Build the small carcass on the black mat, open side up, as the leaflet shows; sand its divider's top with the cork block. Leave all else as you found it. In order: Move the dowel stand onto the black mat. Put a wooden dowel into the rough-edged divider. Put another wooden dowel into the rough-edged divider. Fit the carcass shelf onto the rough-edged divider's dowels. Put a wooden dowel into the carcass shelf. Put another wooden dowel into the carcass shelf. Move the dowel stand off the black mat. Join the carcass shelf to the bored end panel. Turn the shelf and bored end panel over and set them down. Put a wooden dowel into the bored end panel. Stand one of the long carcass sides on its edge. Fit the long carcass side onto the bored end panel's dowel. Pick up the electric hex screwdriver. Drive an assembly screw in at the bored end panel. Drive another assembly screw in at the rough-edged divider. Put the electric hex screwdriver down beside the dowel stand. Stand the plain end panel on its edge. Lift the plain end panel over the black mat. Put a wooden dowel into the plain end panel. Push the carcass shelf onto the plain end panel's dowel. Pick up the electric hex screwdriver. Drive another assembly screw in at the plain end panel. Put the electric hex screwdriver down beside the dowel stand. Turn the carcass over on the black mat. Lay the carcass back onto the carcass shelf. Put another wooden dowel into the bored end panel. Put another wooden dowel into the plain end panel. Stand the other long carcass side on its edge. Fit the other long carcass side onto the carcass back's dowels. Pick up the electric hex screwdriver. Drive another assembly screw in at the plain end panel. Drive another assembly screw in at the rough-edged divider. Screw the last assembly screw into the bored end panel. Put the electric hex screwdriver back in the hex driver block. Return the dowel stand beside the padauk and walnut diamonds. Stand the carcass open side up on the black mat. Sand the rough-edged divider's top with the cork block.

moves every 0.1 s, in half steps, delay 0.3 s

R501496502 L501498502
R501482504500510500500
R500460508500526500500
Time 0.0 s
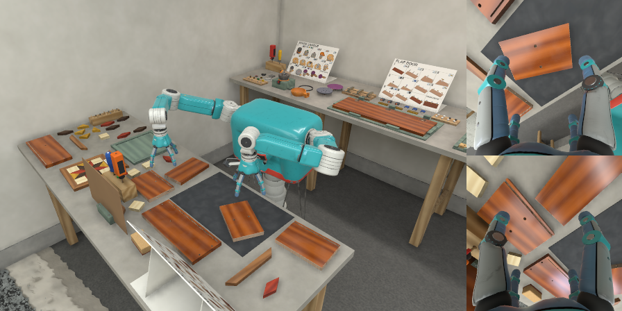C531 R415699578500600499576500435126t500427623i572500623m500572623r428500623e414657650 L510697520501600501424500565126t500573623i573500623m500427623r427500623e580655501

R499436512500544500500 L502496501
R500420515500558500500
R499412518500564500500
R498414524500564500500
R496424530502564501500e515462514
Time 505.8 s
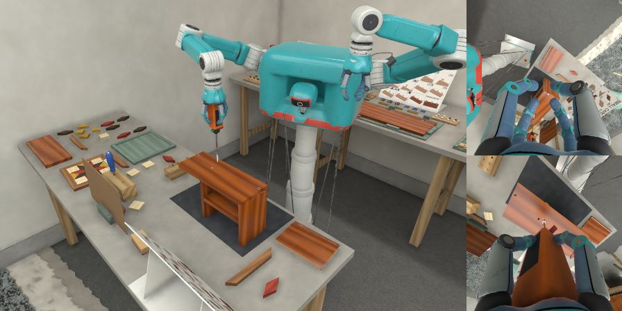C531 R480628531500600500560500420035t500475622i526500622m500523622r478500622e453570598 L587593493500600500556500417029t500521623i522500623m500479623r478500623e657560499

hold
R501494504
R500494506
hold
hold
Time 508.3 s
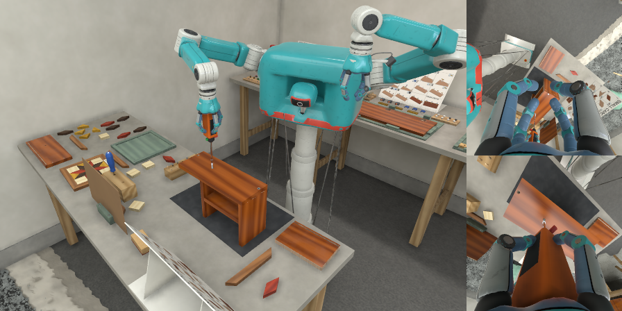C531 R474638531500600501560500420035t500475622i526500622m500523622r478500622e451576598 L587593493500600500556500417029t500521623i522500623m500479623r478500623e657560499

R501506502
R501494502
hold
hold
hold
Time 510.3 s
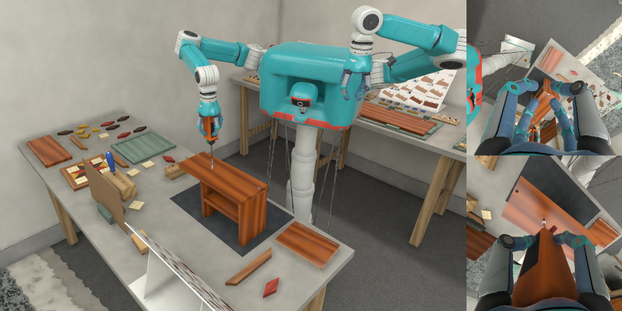C531 R474640530500600500560500420035t500475622i527500622m500523622r478500622e450577598 L587593494500600500556500417029t500521623i522500623m500479623r478500623e657560499

R499518504
R499518504
R499518504
hold
R499518504
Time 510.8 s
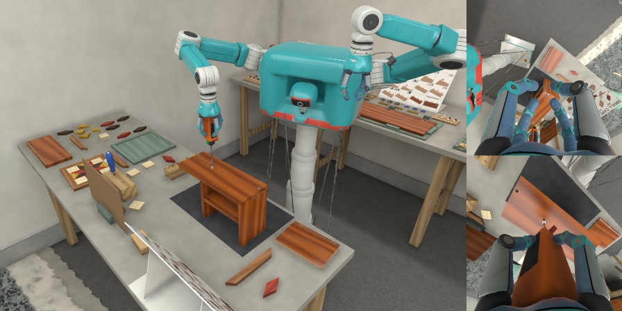C531 R474641530500600500561500420035t500475622i526500622m500523622r478500622e450577598 L587593494500600500556500417029t500521623i522500623m500479623r478500623e657560499

hold
R499518504
hold
R499518504
hold
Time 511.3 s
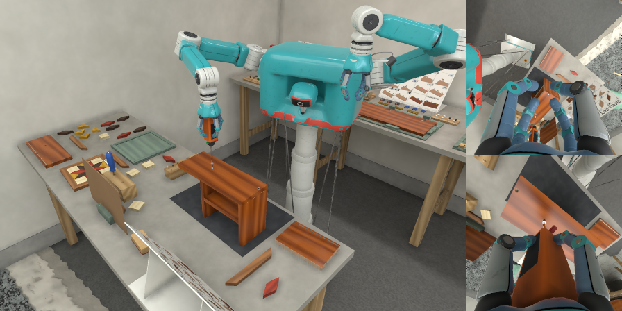C531 R474642530499600500561500421035t500475622i527500622m500523622r478500622e450578598 L587593494500600500556500417029t500521623i522500623m500479623r478500623e657560499

R499518504
hold
R499518504
hold
R499518504
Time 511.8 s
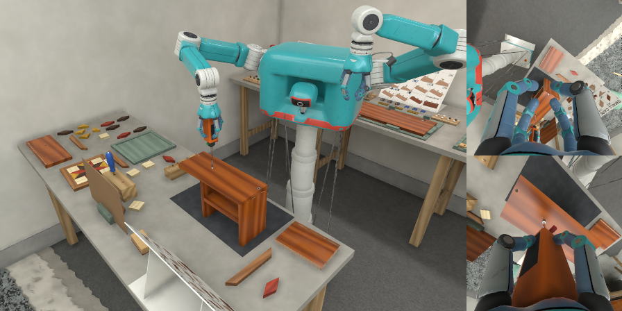C531 R474643530499600500561500421035t500475622i527500622m500523622r478500622e450578598 L587593494500600500556500417029t500521623i522500623m500479623r478500623e657560499

hold
R499518504
R497518503
R497518503
R499518504
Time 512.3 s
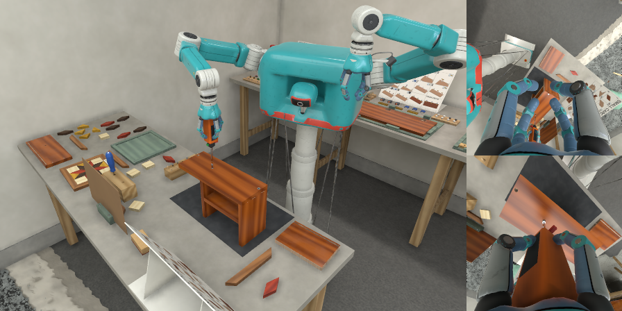C531 R474643530499600500562500421035t500475622i527500622m500523622r478500622e450579598 L587593494500600500556500417029t500521623i522500623m500479623r478500623e657560499

R499518504
R499518504
R499518504
hold
hold
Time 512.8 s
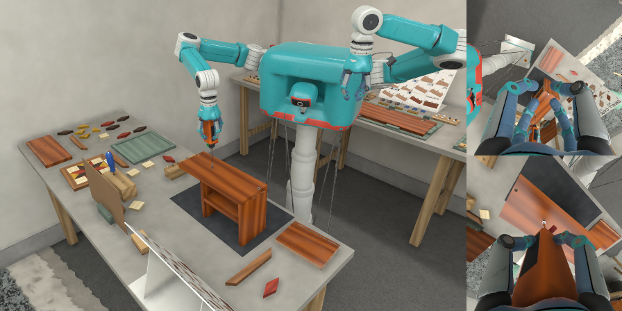C531 R474644530499600500562500421035t500475622i527500622m500523622r478500622e450579598 L587593494500600500556500417029t500521623i522500623m500479623r478500623e657560499

hold
hold
hold
hold
R499512504
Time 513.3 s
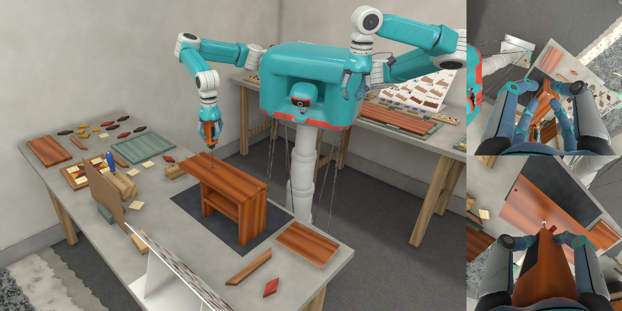C531 R474645530499600500562500422035t500475622i527500622m500523622r478500622e450579598 L587593494500600500556500417029t500521623i522500623m500479623r478500623e657560499

R499514504
R499516504
R499518504
R497518503
R497518503
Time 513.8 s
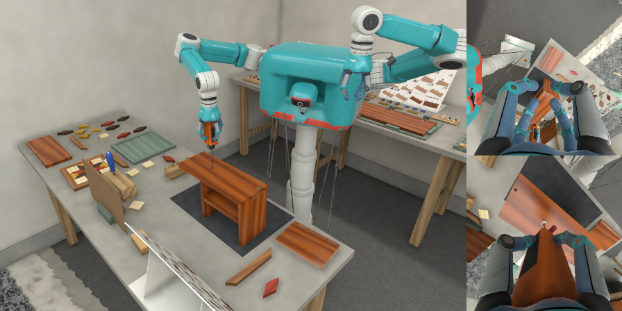C531 R474645530499600500562500422035t500475622i527500622m500523622r478500622e450579597 L587593494500600500556500417029t500521623i522500623m500479623r478500623e657560499

hold
R499518504
R499518504
R497518503
R497518503
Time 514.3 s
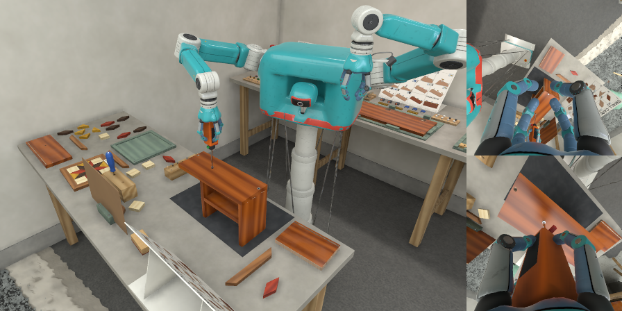C531 R474646530499600500563500422035t500475622i527500622m500523622r478500622e450580597 L587593494500600500556500417029t500521623i522500623m500479623r478500623e657560499

R499518504
R499518504
R497518503
R497518503
R499518504
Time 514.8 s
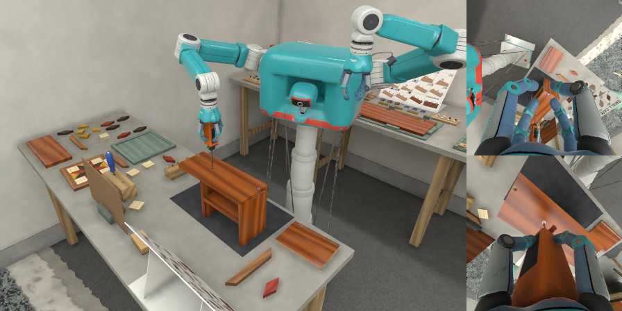C531 R474646530499600500563500422035t500475622i527500622m500523622r478500622e450580597 L587593494500600500556500417029t500521623i522500623m500479623r478500623e657560499

R499518504
R497520503
hold
hold
R499518504
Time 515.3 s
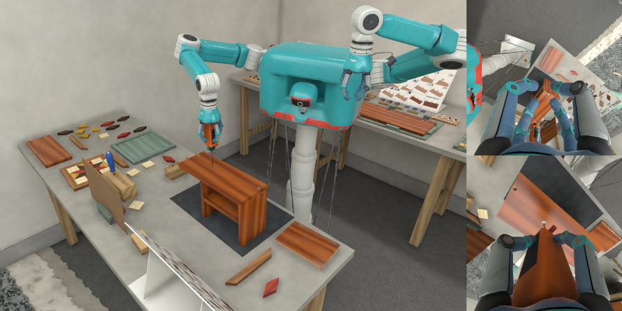C531 R474647530499600500563500422035t500475622i527500622m500523622r478500622e450580597 L587593494500600500556500417029t500521623i522500623m500479623r478500623e657560499

R499520504
hold
R497520503
hold
hold
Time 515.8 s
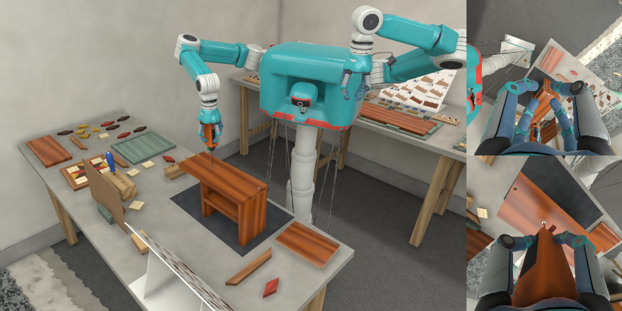C531 R474647530499600500564500423035t500475622i527500622m500523622r478500622e450581597 L587592494500600500556500417029t500521623i522500623m500479623r478500623e657560499

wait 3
R497522503
hold
R497520503
hold
hold
R497514505501500498500
R497510505501490498500
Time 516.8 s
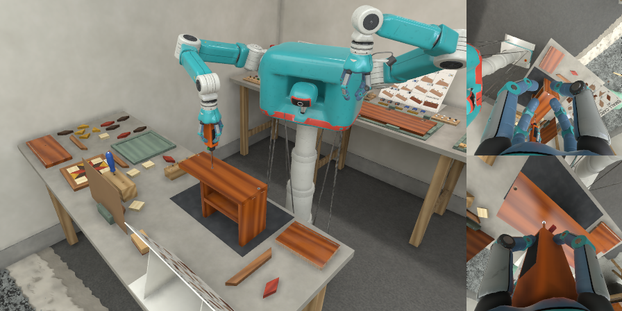C531 R474647530499600500564500423035t500475622i527500622m500523622r478500622e450581597 L587592494500600500556500417029t500521623i522500623m500479623r478500623e657560499

R497506503500496500500
R499502504500502500500
hold
hold
R499500504
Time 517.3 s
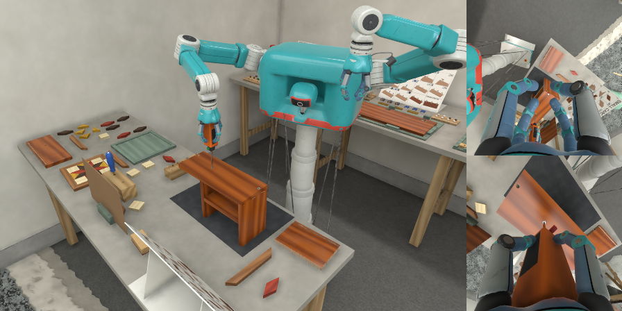C531 R474647530500600500569500428035t500475622i527500622m500523622r478500622e449581598 L587593493500600500556500417029t500521623i522500623m500479623r478500623e657560499

R499498504500500500500
R499488502
R498476506502500501500
R494462523502490501500
R489458549500476500500
R478470583498458499500
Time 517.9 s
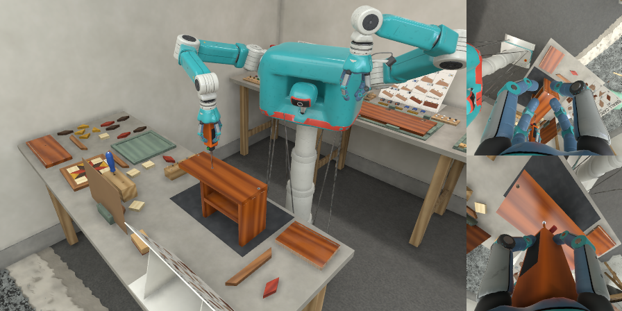C531 R474646531500600500570499428035t500475622i527500622m500523622r478500622e449580598 L587593493500600500556500417029t500521623i522500623m500479623r478500623e657560499

R469484610500444500500
R466494621500438500500e477492620
R467498620500438500500e486494625
R467510618501438498500e494504625
R464526613501440498500e504508619
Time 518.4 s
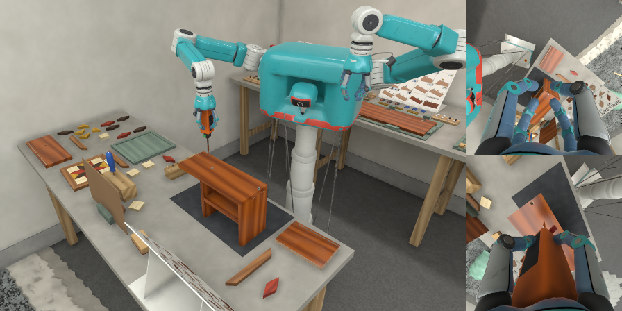C531 R468640551500600500590500457035t500475622i527500622m500523622r478500622e443577622 L587593493500600500556500417029t500521623i522500623m500479623r478500623e657560499

R460546605500446500500
R459564595500454500500
R459574586502456499500
R458578582500456500500
R458578580500458500500
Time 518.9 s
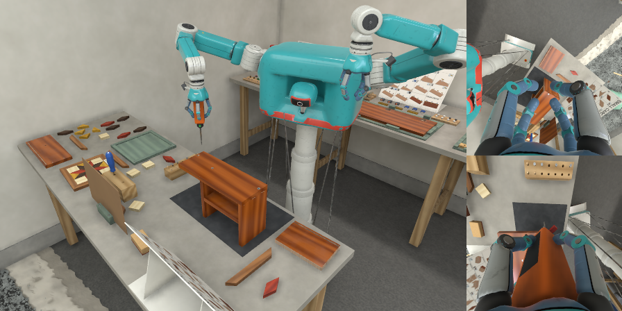C531 R457649581500600499599500510035t500475622i527500622m500523622r478500622e444579653 L587592494500600500556500417029t500521623i522500623m500479623r478500623e657560499

R460578583500458500500
R460578583500458500500
R460576581500460500500
R466564568500466500500
R474548551500472500500
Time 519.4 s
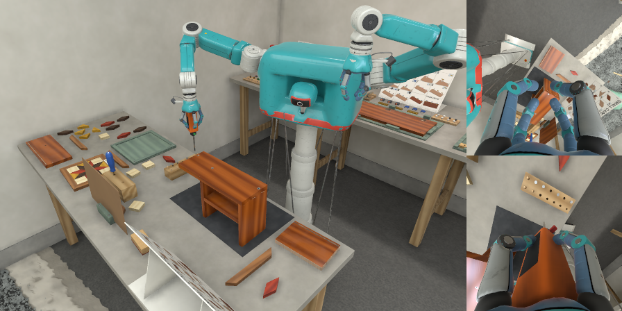C531 R445672604501600500587499549035t500475622i527500622m500523622r478500622e449581667 L587593494500600500556500417029t500521623i522500623m500479623r478500623e657560499

R487522528499484502500
R497502510
hold
hold
hold
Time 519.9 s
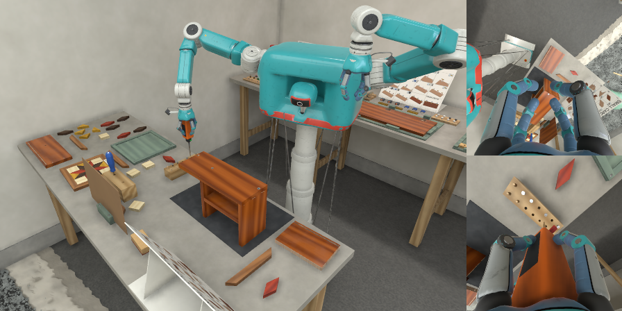C531 R438686617500600500572499569035t500475622i527500622m500523622r478500622e450582668 L587593494500600500556500417029t500521623i522500623m500479623r478500623e657560499

hold
R502496499
R503496497
hold
hold
hold
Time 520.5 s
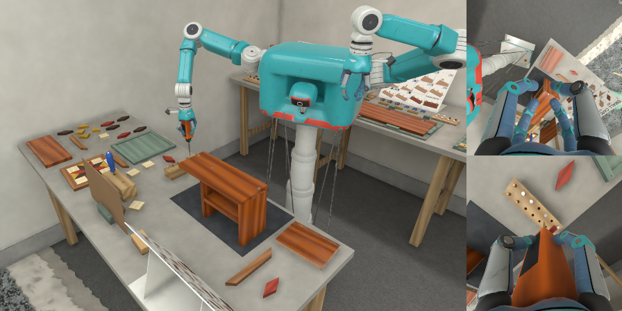C531 R438686617500600500573500569035t500475622i527500622m500523622r478500622e450582668 L587593494500600500556500417029t500521623i522500623m500479623r478500623e657560499

R502504492
R502514486498500499500
R502520486
R503522490
R503518497
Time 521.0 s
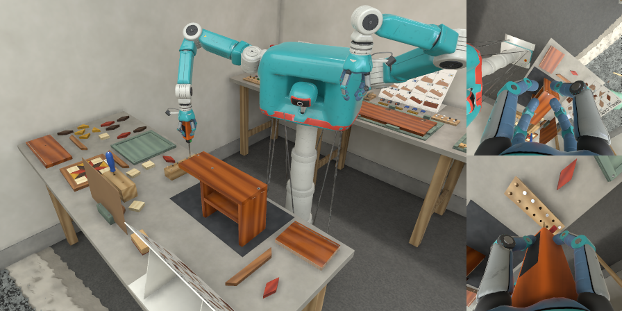C531 R439688615500600500573500569035t500475622i527500622m500523622r478500622e448584666 L587593494500600500556500417029t500521623i522500623m500479623r478500623e657560499

R502512501
hold
hold
R500496500
hold
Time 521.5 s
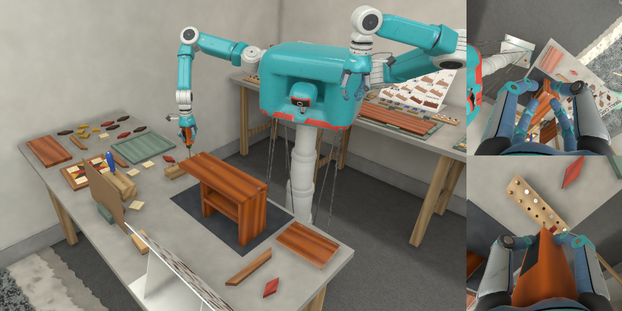C531 R439693614501600500573500569035t500475622i527500622m500523622r478500622e446586663 L587593494500600500556500417029t500521623i522500623m500479623r478500623e657560499

hold
R501500502
R501506502
R502508501
R502506501
R501506502
R501506502
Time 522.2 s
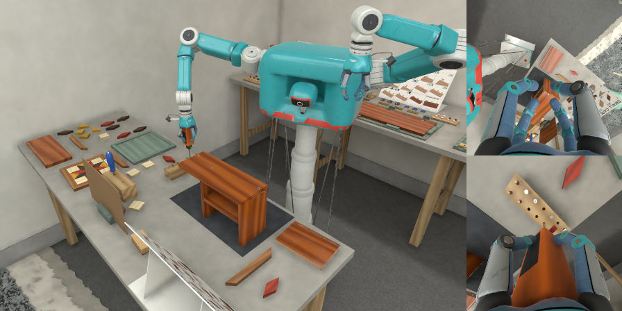C531 R439694614501600499573500569035t500475622i527500622m500523622r478500622e446587662 L587593494500600500556500417029t500521623i522500623m500479623r478500623e657560499

R500506500
R500506500
hold
hold
hold
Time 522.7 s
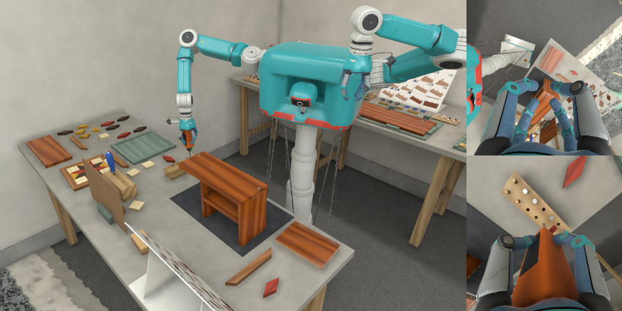C531 R439697613501600500573500569035t500475622i527500622m500523622r478500622e445589661 L587593494500600500556500417029t500521623i522500623m500479623r478500623e657560499

hold
R502514501
R502528501501500502500e490514477
R501520502
hold
hold
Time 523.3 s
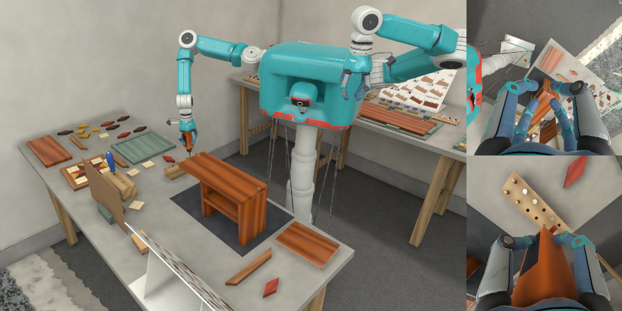C531 R439700614500600500573500569035t500475622i527500622m500523622r478500622e443591658 L587593494500600500556500417029t500521623i522500623m500479623r478500623e657560499

hold
hold
hold
hold
hold
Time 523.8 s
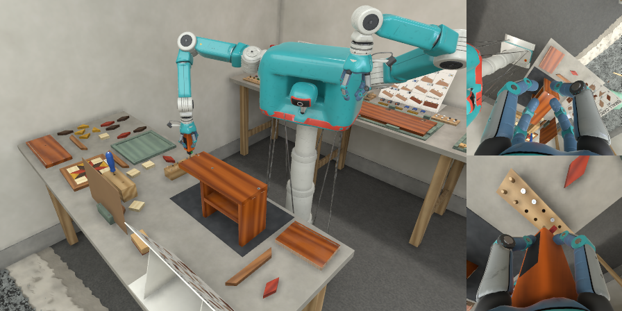C531 R439702613500600500573500569035t500475622i526500622m500523622r478500622e443591658 L587593494500600500556500417029t500521623i522500623m500479623r478500623e657560499

hold
hold
R499498502
R500498500500500500500t500526485i463500476m500463474r536500474
Rt500510497i485500495m500485494r515500494
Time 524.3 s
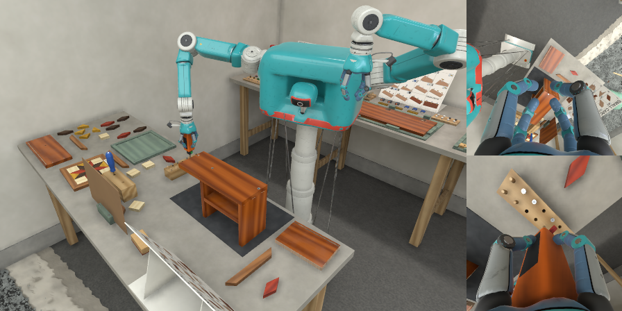C531 R439702613500600500573500569035t500475622i527500622m500523622r478500622e443591658 L587593493500600500556500417029t500521623i522500623m500479623r478500623e657560499

Rt500499500i501500500m500501500r499500500
Rt500498500i502500500m500502500r498500500
Rt500497500i502500500m500502500r498500500
Rt500497500i503500500m500503500r497500500
R501500502t500491500i508500500m500512500r487500500
